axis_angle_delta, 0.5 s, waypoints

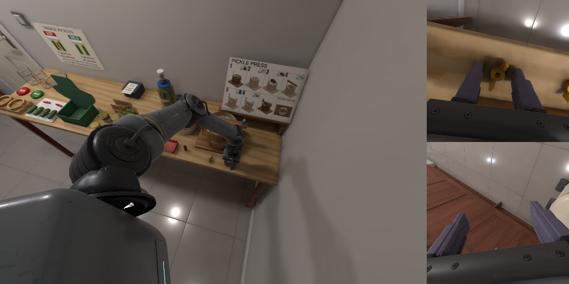R -32 -165 789, -63 10 -77, 76 -8 -64, 94. L 392 482 798, 0 0 -100, -87 49 0, 45. Base. Head 75 57. Camera 178 67 1742, 14 52 -84, 97 -25 0

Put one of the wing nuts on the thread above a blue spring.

left position: 0.0 0.0 -0.2; rotation: 0.96 -0.29 0.01 0.5; gripper: 0.0
base: 0.0 0.0 0.0
head: -0.1 0.0
